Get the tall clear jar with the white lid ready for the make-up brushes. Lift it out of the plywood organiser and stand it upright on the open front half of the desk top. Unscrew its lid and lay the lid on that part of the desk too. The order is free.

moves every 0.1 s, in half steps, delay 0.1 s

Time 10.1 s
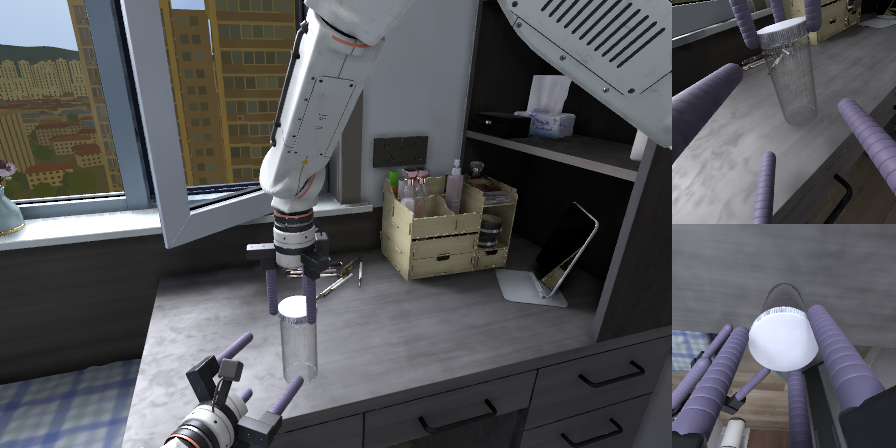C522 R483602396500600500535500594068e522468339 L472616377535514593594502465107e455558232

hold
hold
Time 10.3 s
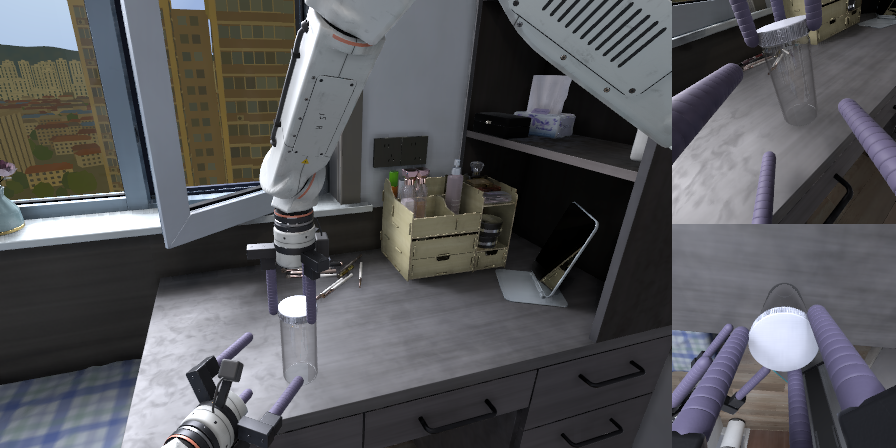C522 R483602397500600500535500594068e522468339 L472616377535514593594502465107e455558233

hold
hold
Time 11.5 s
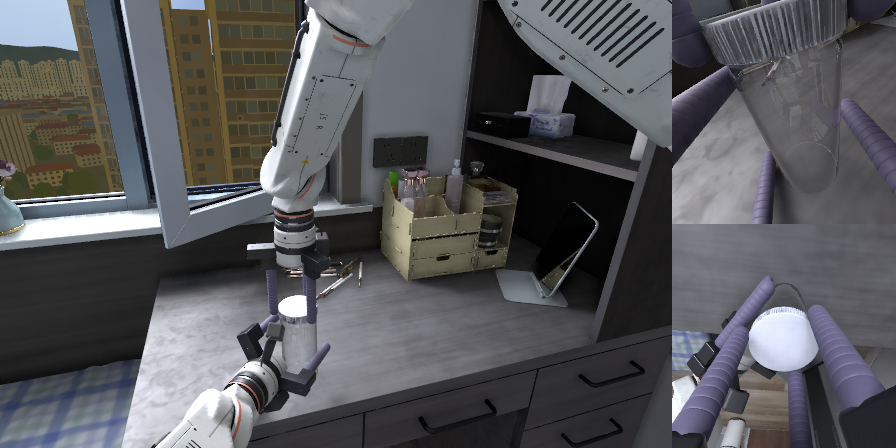C522 R483602397499600500535500594068e522468339 L482621404535514593594501465090e467565259

R501498496501500498500 L502498499499500502500
hold
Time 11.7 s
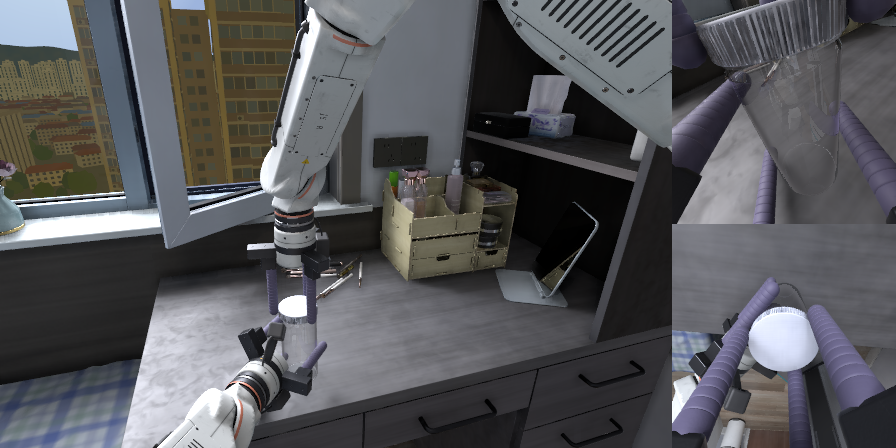C522 R483602397500600500535500594068e522468339 L482621404535514593594502465089e467564259

hold
hold
hold
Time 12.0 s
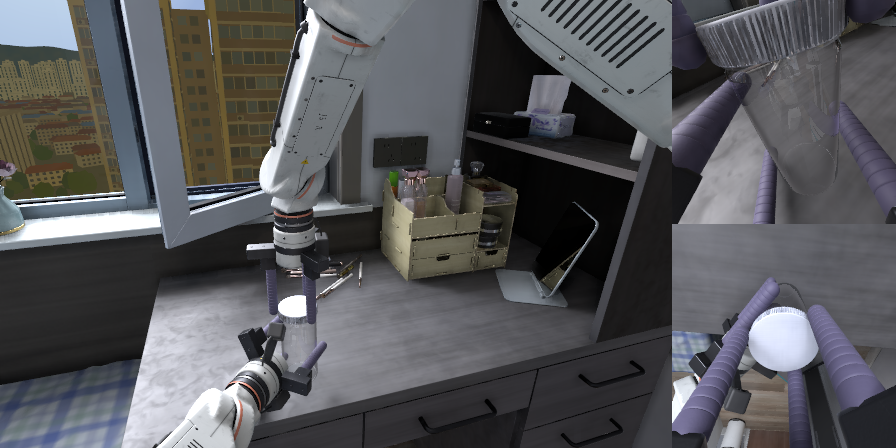C522 R483602397500600500535500594068e521468339 L482621404535514593594501465089e467565259

R502498499500482500500
R502498499500460500500
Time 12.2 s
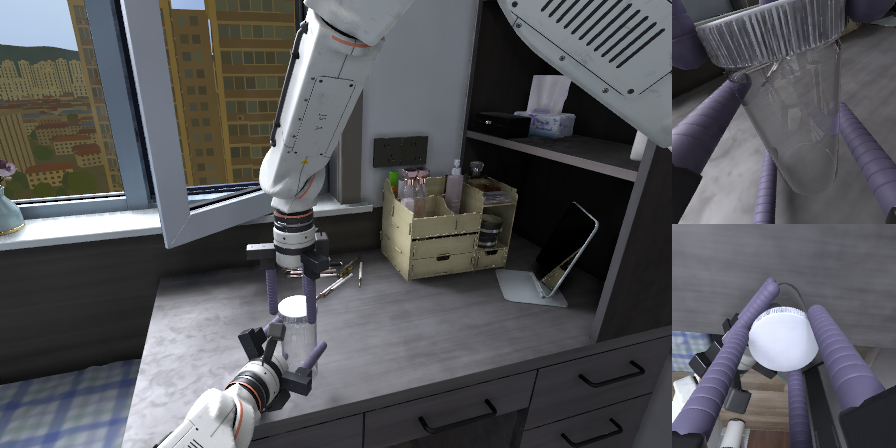C522 R483602397499600500533500594068e522468339 L482621404533514593594502467089e467565258

R504498495501434498500
R503498497501416498500
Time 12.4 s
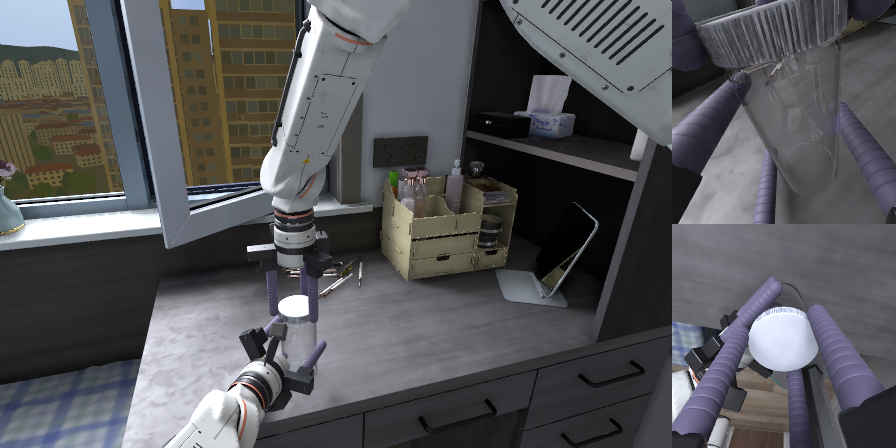C522 R483602397499600500513500599068e523467341 L482621404531513594595502468089e467566257

R503498497499404498500
R502498499499402498500
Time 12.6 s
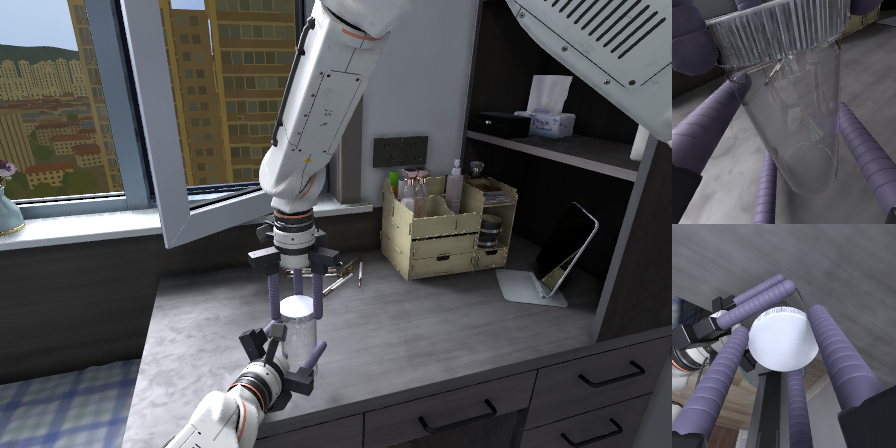C522 R483602397500600500477500597068e525465345 L482621404534513593594501466089e467565258

R502498499500402500500
R502498499500402500500
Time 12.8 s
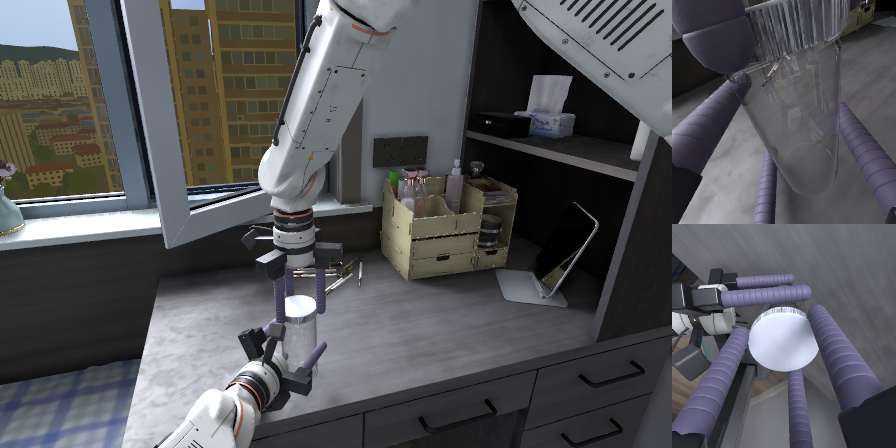C522 R483602397500600500443500582068e528464349 L482621404535514593594502465089e467565259

R502498499501400498500
R501498498501398498500
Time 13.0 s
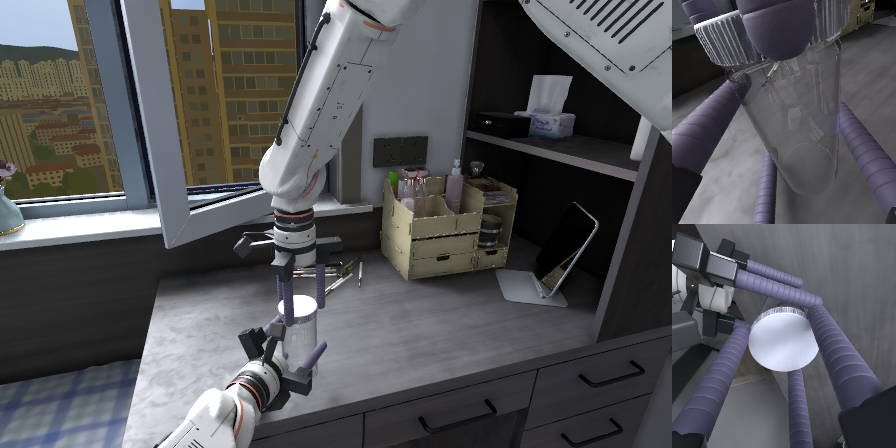C522 R483602397500600500416500554068e530463354 L483621404535513593594501465089e467565259

R501498498500396500500
R502498499500396500500
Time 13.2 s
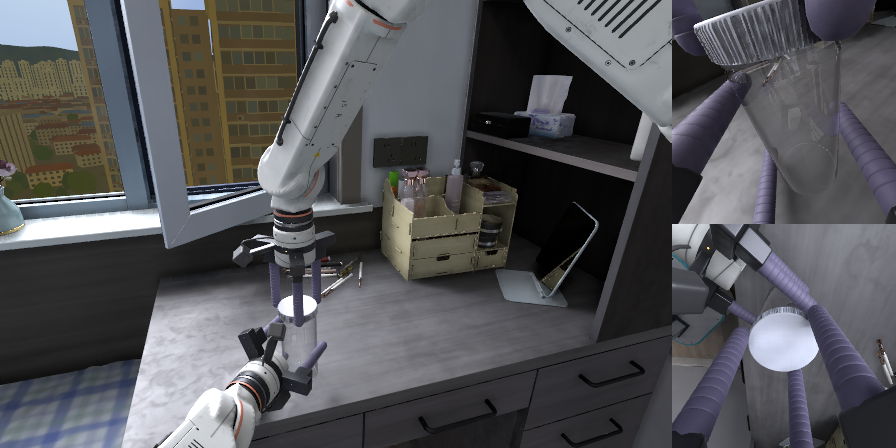C522 R483602397500600500400500507068e533462358 L482621404534513593594502465089e467565259

R502498499501396498500
R501498496500396500500
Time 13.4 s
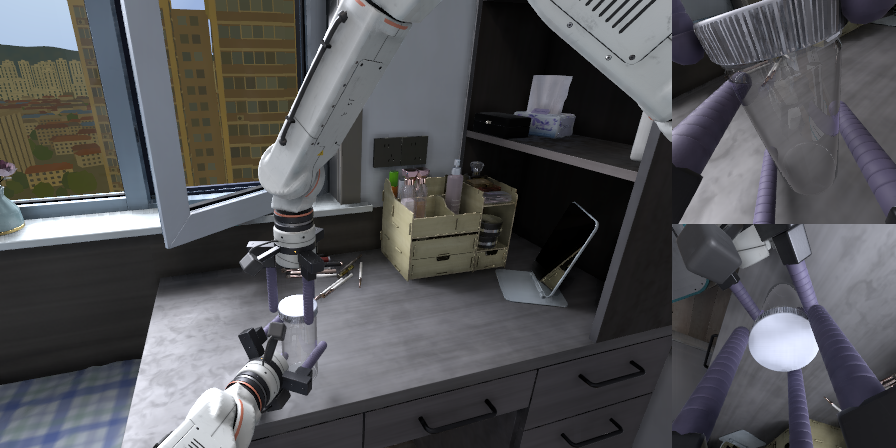C522 R483602397500600500405500468068e536462363 L482621404534513593594501465089e467565259

R502498499500398500500
R501498498498396499500
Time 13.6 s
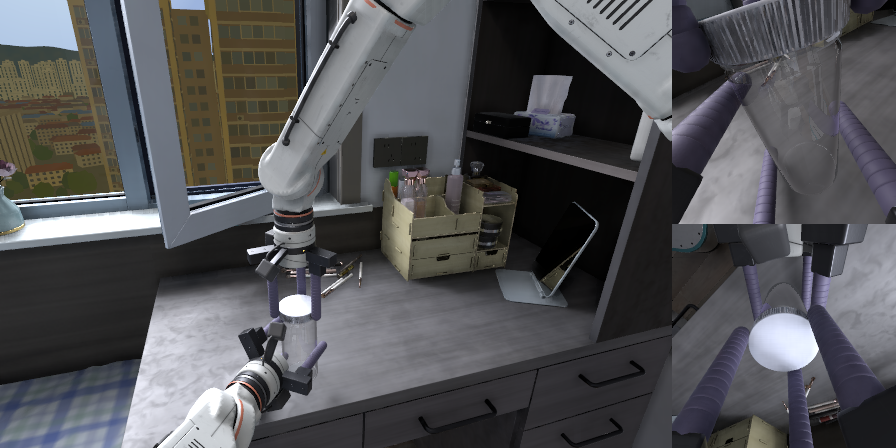C522 R483602397500600500419500441068e540462368 L482621404534513593594502465089e467565259

R502498499501398498500
R501498496500396500500
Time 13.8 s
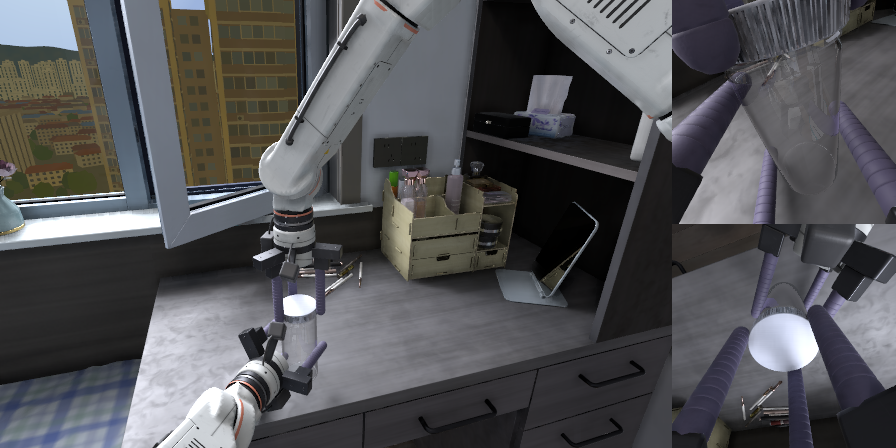C522 R483602397500600500448500414068e543463373 L482621404534513593594502465089e467565259

R502498499500398500500e534524557
R501498498498396499500
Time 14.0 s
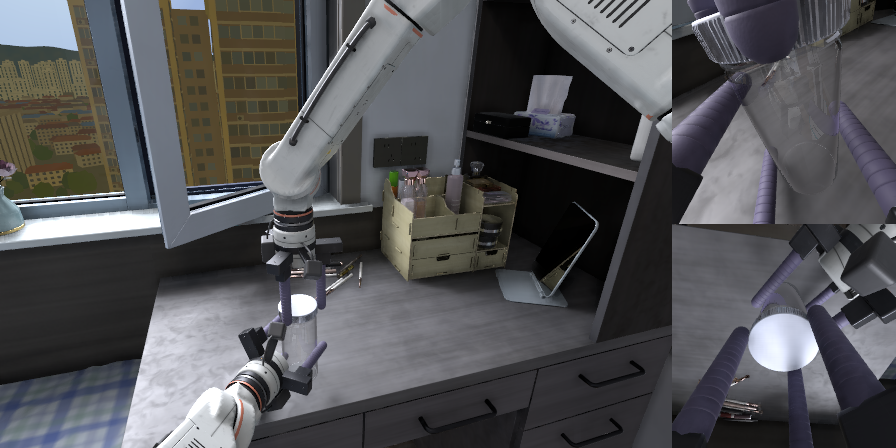C522 R483602397500600500486500401068e547464379 L482621404534514593594502465089e467565259

R502498499498396499500
R501498496500396500500
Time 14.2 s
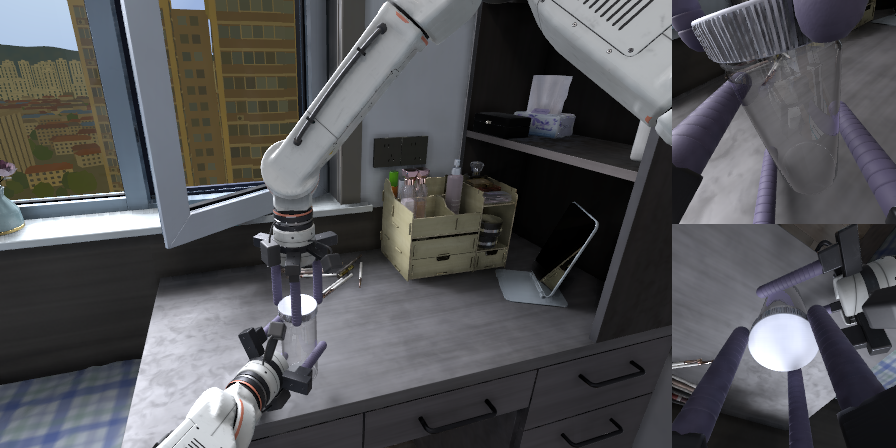C522 R483602397500600500526500403068e551467385 L482621404534514593594501465089e467565259

R501498496500398500500
R501498496498396499500
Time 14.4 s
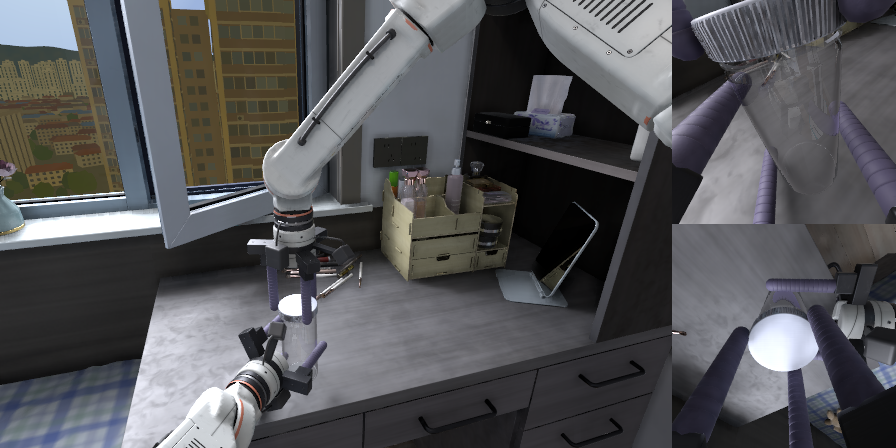C522 R483602397500600500561500421068e554470389 L482621404534513593594502465089e467565259

R501498498498398499500e533544553 L503498497
R501498498498400501500
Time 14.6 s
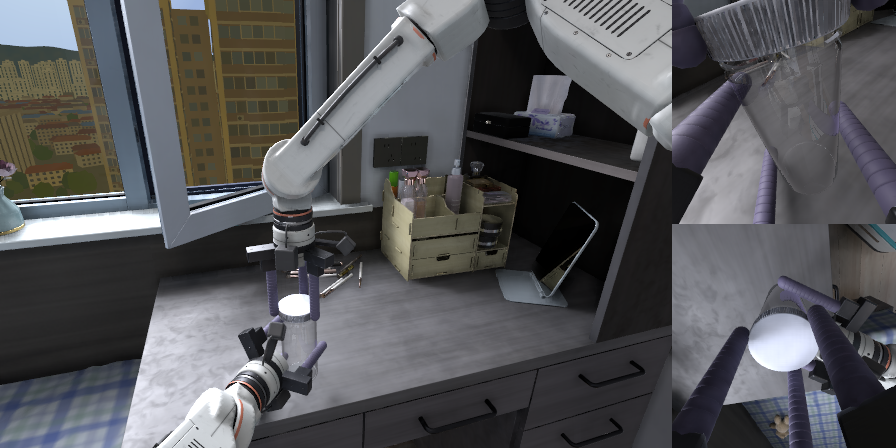C522 R483602397501600500591500460068e558474395 L482621404534514593594501465089e467565259

R501498498498404501500
R501498496500406500500
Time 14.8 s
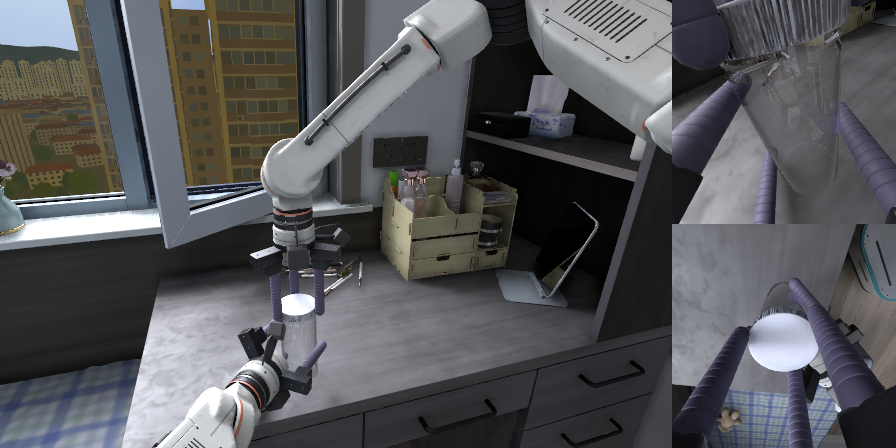C522 R483602397501600500599499486068e561478399 L482621404534514593594501465089e467564259

R501498496500406500500e522542531
R501498496498410499500
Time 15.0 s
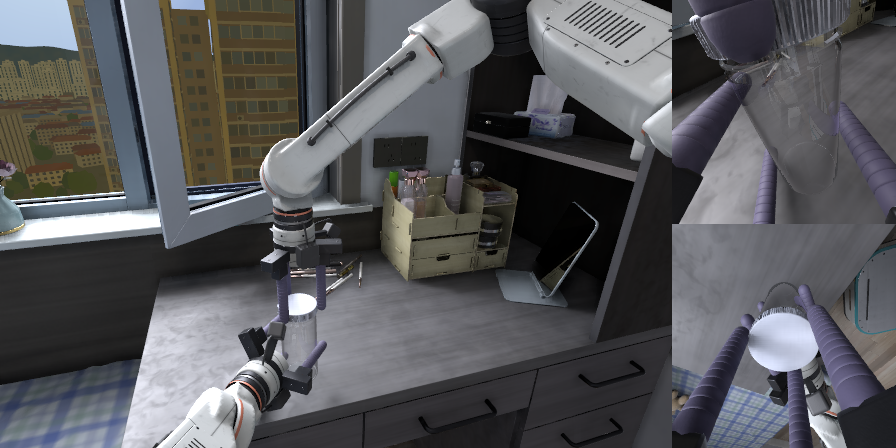C522 R483602397501600501597499523068e564481402 L482621404534514593594501465089e467565259

R501498498498410501500
R501498496498410501500
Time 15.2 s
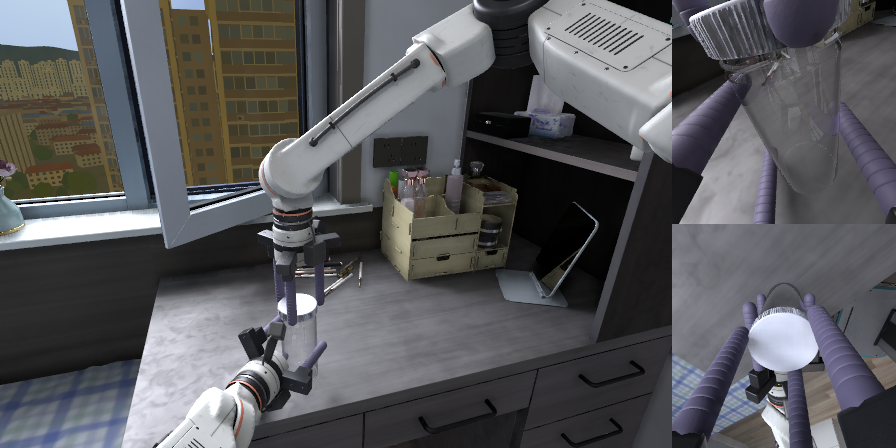C522 R483601397500600500584500555068e566485405 L482621404534514593594501465089e467565259

R501498496498412499500
R501498496498412499500e513540520
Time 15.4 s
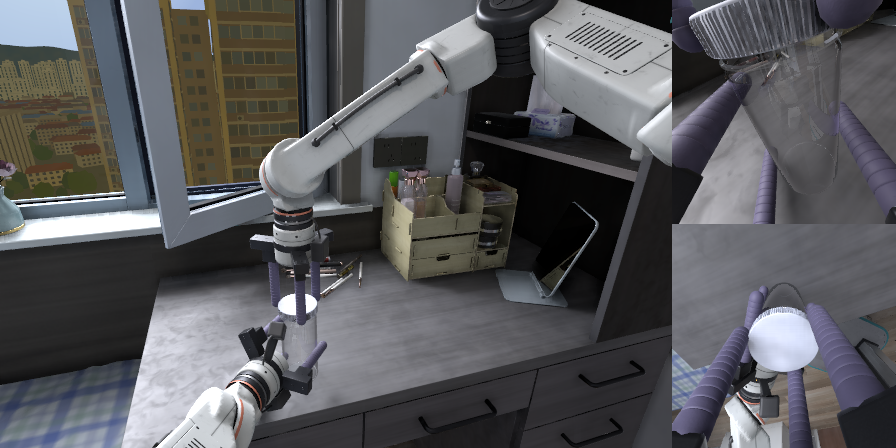C522 R483602397500600501561499580068e568488407 L483621404534514593594501465089e467564259

R501498496498412499500
R503496497498424501500
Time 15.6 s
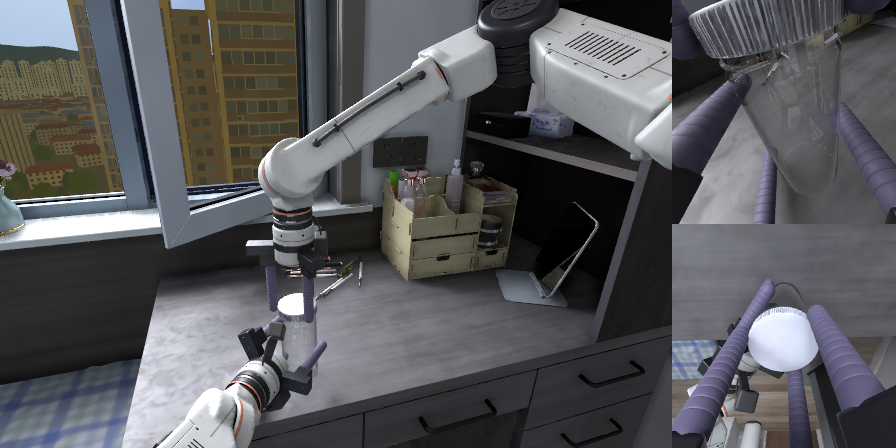C522 R483601397501600501530499595068e570492409 L483621404534514593594501465089e466564259

R501492496498444501500
R501492496500466500500
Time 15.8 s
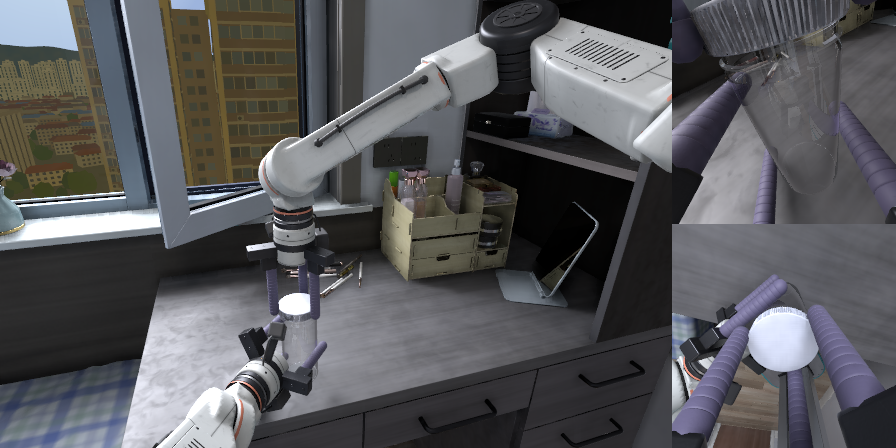C522 R483601397500600500508500600068e571494410 L483621404535514593594502465089e467564259

R501494496500486500500
hold
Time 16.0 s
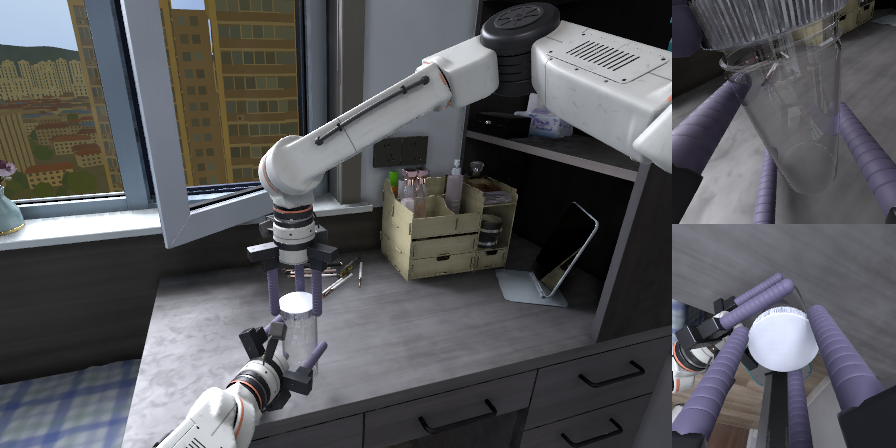C522 R483601397500600500501500600068e571494410 L483621404535514593594502465089e466564259

hold
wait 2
R502496494
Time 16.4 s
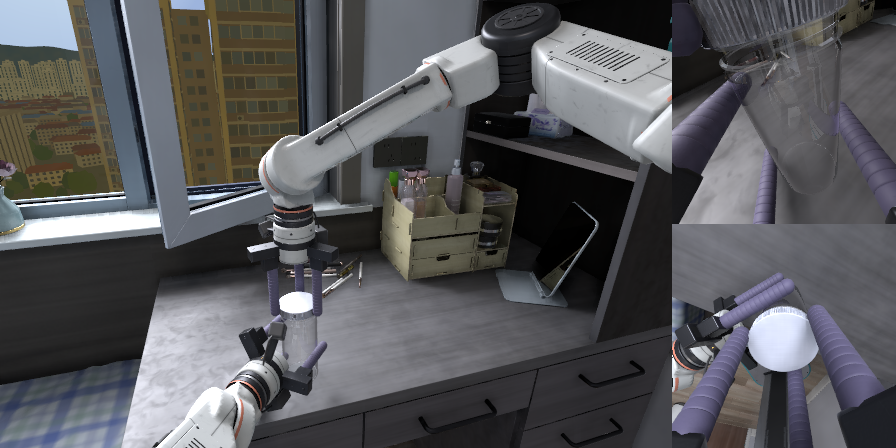C522 R483601397500600500502500600068e571494410 L483621404535514593594502465089e466564259

hold
hold
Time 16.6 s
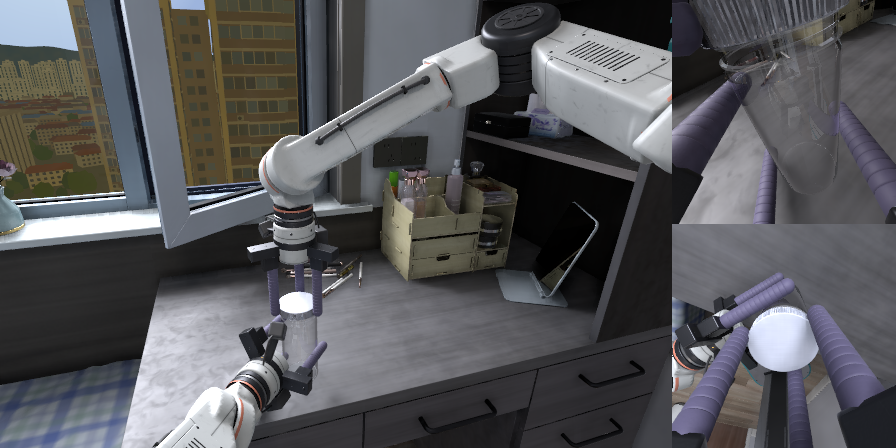C522 R483600396500600500502500600068e571494410 L483621404535514593594502465089e466564259

hold
R501480498
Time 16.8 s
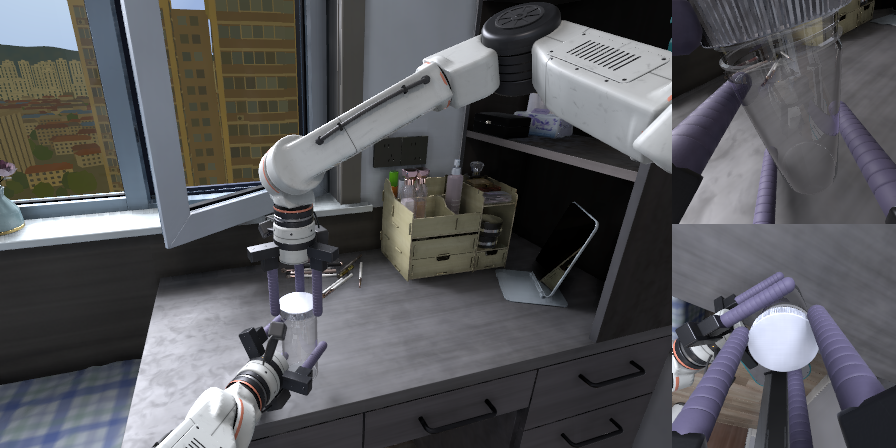C522 R483600396500600500502500600068e571494410 L483621404535514593594502465089e466564259

R506464502500504500500 L501498498500500500517
R530462525500516500500e537494508
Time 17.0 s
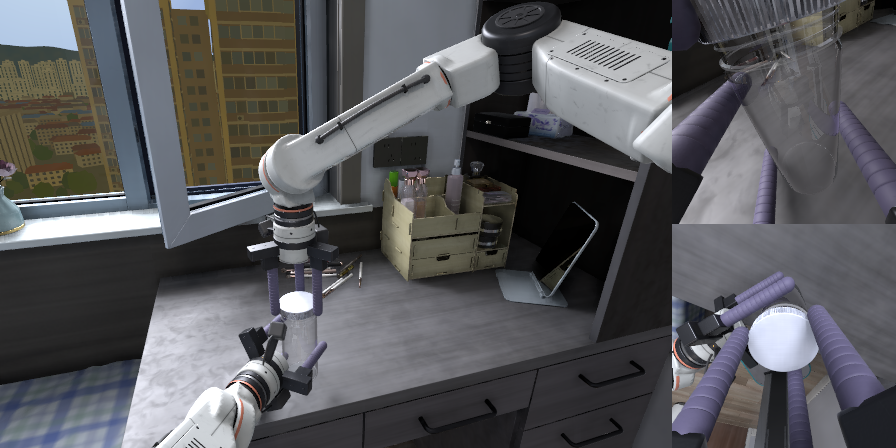C522 R484597397500600500503500600068e573492410 L483621404535514593594502465089e467564259

R558470552500528500500e564504516 L499496498
R573484566500534500500
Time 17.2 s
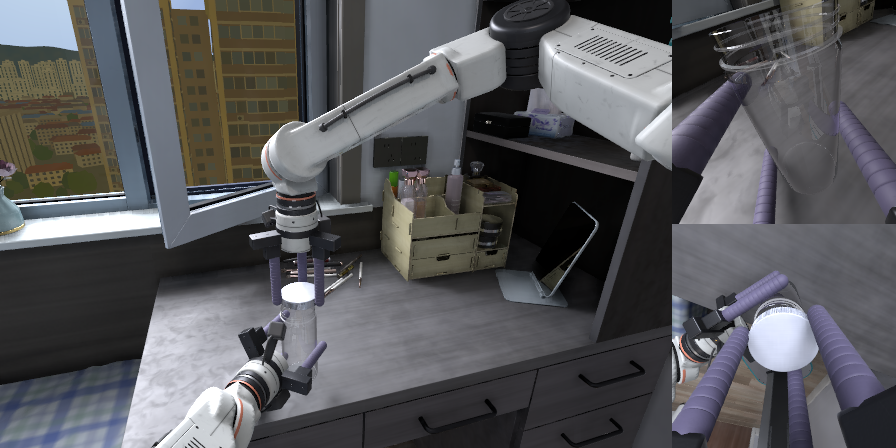C522 R488594401500600500510500599068e581492412 L482621404535514593594502465100e467564259

R574498569501534498500 L499496496
R571516566501534498500 L493494479
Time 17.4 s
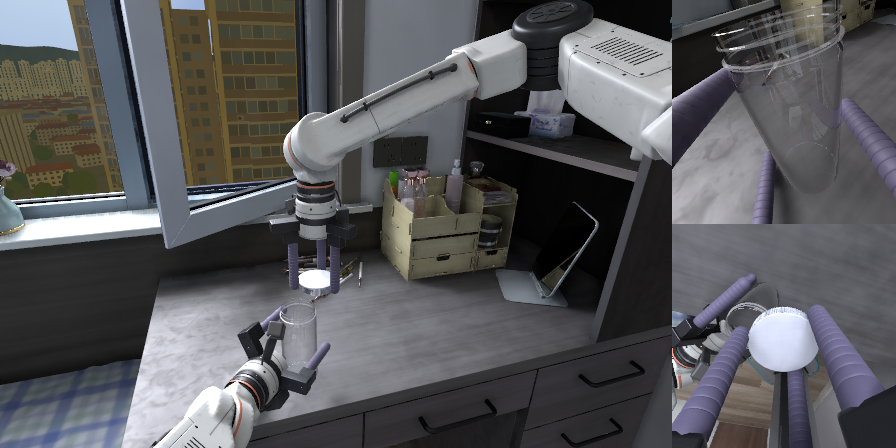C522 R496593409499600499523501597068e590493413 L482621404535514593594502465106e466564259

R566536560501534498500 L485492458
R557558549502532499500 L475490435
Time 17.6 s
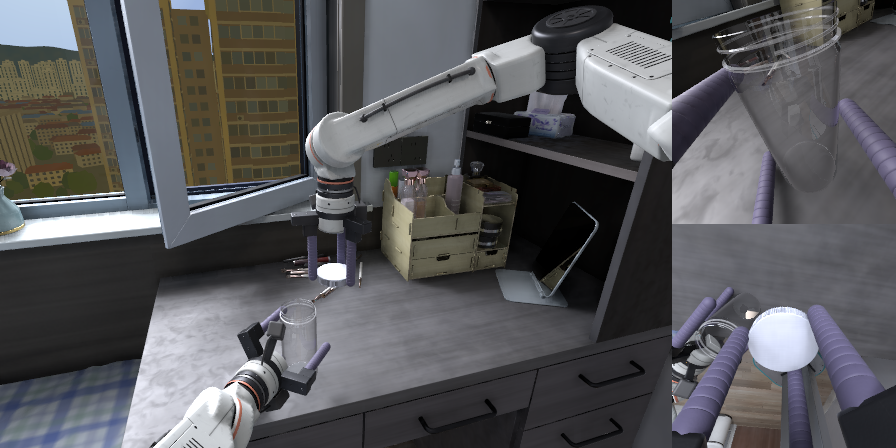C522 R503596416499600499536501593068e597496414 L481621402534515593594502465106e464563255

R545574540502532499500e516536509 L471484419
R538586534502528501500 L470476415
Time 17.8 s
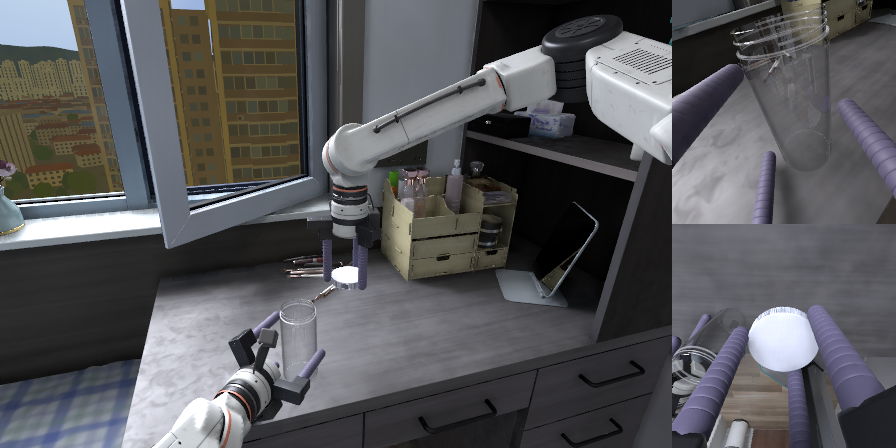C522 R509603421500600499547500588068e599500415 L478620394534515593594502465106e460562246

R533590530502522501500 L473468420
R527594522502512501500 L478462431
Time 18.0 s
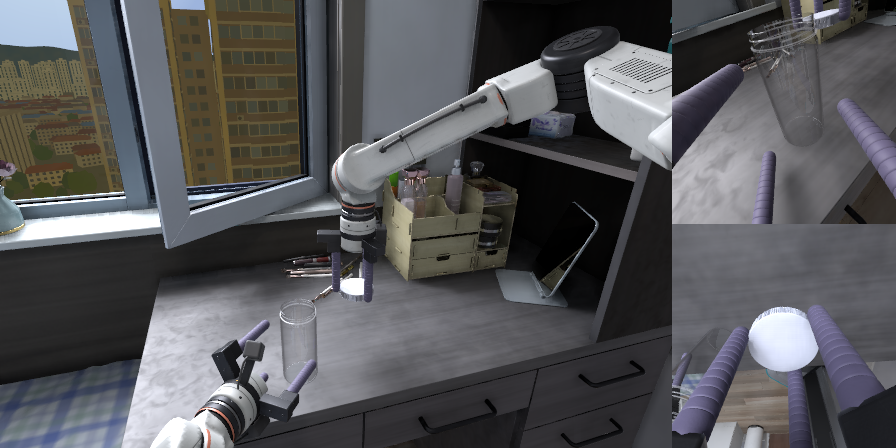C522 R513614425500600500556500583068e599504416 L475617385534515593594502465106e456559237

R518592516 L482462445
R510578507e474532505 L487468459
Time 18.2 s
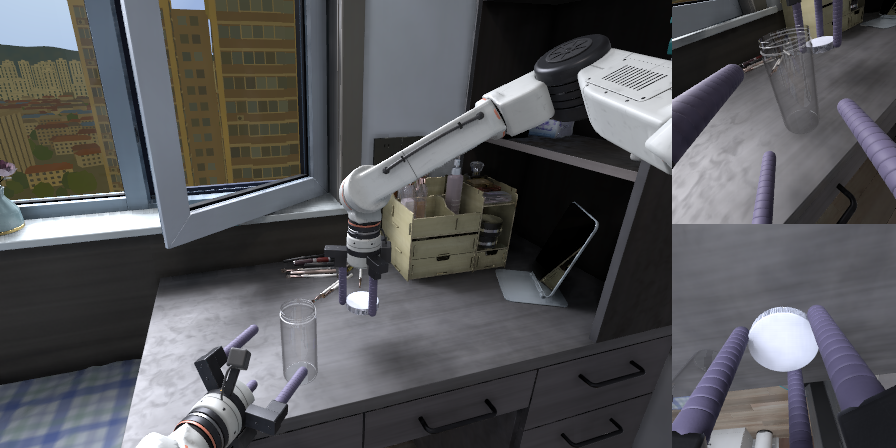C522 R516624428501600500559500581068e596507417 L472613378534515593594502465106e453556231

R504560501 L492476471
R501538498 L498486485
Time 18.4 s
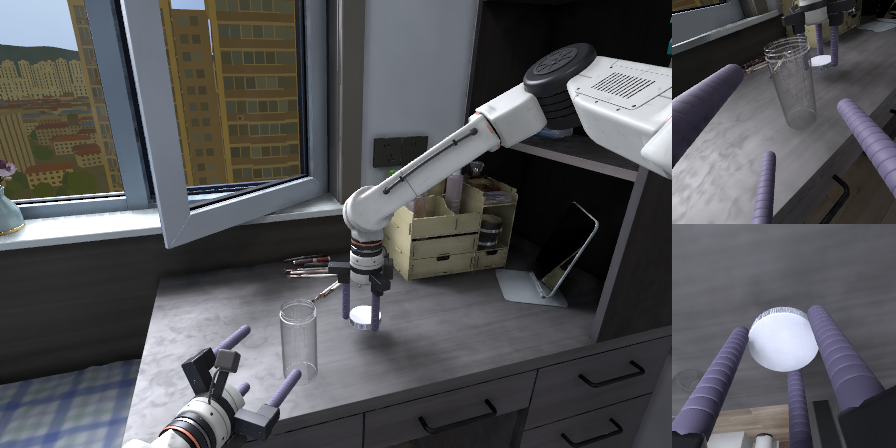C522 R517633429501600500559500581068e594510417 L471610374534515593594502465106e452553227

R501522498
hold
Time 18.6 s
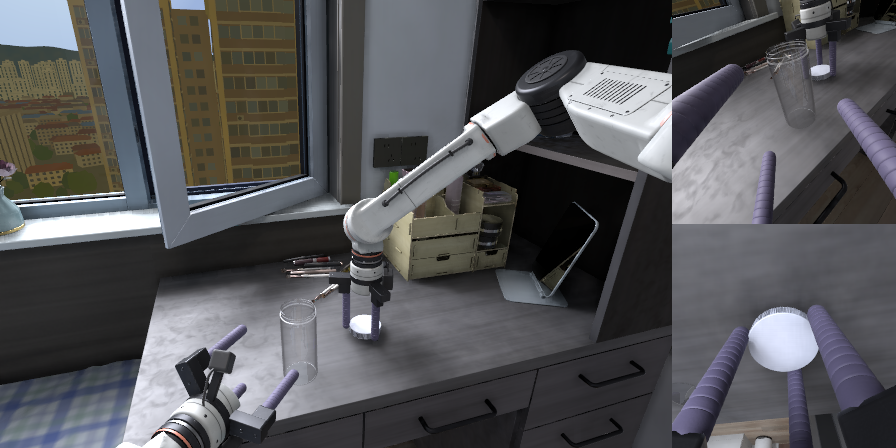C522 R516637429500600500558500581068e592511417 L470609373534515593594502465106e452553227

hold
hold
